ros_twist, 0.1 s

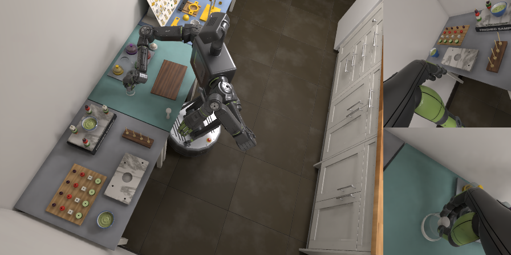R 519 -135 79, -1 1 -100, 61 -79 -1, 13, tips 16 33 124, 23 61 125, 6 61 125, -10 40 61, -21 39 55. L 293 369 386, 0 -1 -100, -98 -19 0, 96, tips 15 12 123, 21 -106 124, 4 -106 125, -13 -107 122, -28 -104 102. Base. Camera 605 849 1593, -24 -35 -91, -94 32 12

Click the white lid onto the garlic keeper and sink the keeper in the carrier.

right_twist: {linear: {x: -0.077, y: -0.107, z: 0.191}, angular: {x: -0.02, y: -0.05, z: 0.52}}
right_gripper: {position: 0.000}
right_thumb: {thumb_x: 0.000, thumb_y: 0.000, thumb_z: 0.000}
right_index: {index_x: 0.000, index_y: 0.000, index_z: 0.000}
right_middle: {middle_x: 0.000, middle_y: 0.000, middle_z: 0.000}
right_ring: {ring_x: 0.000, ring_y: 0.000, ring_z: 0.000}
right_little: {little_x: 0.000, little_y: 0.000, little_z: 0.000}
left_twist: {linear: {x: 0.000, y: 0.000, z: 0.000}, angular: {x: 0.00, y: 0.00, z: 0.00}}
left_gripper: {position: 0.096}
left_thumb: {thumb_x: 0.000, thumb_y: 0.000, thumb_z: 0.000}
left_index: {index_x: 0.000, index_y: 0.000, index_z: 0.000}
left_middle: {middle_x: 0.000, middle_y: 0.000, middle_z: 0.000}
left_ring: {ring_x: 0.000, ring_y: 0.000, ring_z: 0.000}
left_little: {little_x: 0.000, little_y: 0.000, little_z: 0.000}
cmd_vel: {linear: {x: 0.000, y: 0.000}, angular: {z: 0.00}}
